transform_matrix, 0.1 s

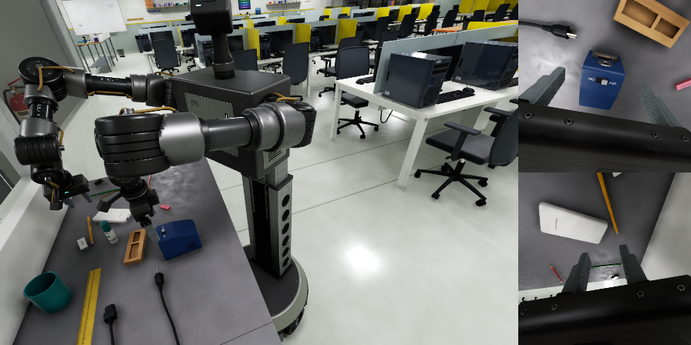R 494 -357 131, -15 -38 -91, 93 -37 0, 43. L 396 -31 138, -5 2 -100, -43 -90 0, 110. Base. Camera 571 580 673, -61 -55 -57, -64 77 -6
right matrix: 0.338 0.929 -0.148 0.494 0.850 -0.369 -0.375 -0.357 -0.403 0.001 -0.915 0.131; gripper: 0.043
left matrix: 0.902 -0.428 -0.048 0.396 -0.428 -0.904 0.023 -0.031 -0.053 0.000 -0.999 0.138; gripper: 0.110
base: 0.000 0.000 0.000

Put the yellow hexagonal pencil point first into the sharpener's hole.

right matrix: 0.295 0.947 -0.125 0.515 0.870 -0.320 -0.375 -0.325 -0.396 0.002 -0.918 0.104; gripper: 0.056
left matrix: 0.902 -0.428 -0.048 0.395 -0.428 -0.904 0.024 -0.030 -0.054 -0.001 -0.999 0.138
